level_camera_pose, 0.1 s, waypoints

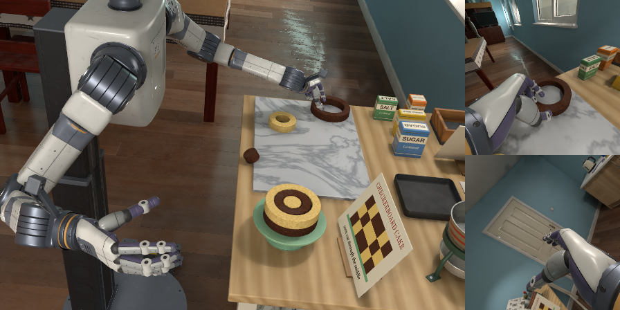R -68 598 599, 93 -17 33, 34 -2 -94, 96, tips 15 -12 123, 21 106 124, 4 106 125, -13 107 122, -28 104 102. L 411 953 1634, 55 83 -1, -25 15 -96, 21, tips 15 -22 124, 15 -72 125, 6 -43 74, -10 -40 66, -21 -39 60. Base. Camera 1874, 5 60 80, 100 -8 0
R483650400593483533534498406096t500500500i500500500m500500500r500500500l500500500 L603738658555583499475515404021t500500500i500500500m500500500r500500500l500500500 B500500500

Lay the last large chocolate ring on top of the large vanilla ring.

L603738659555583499475516404021
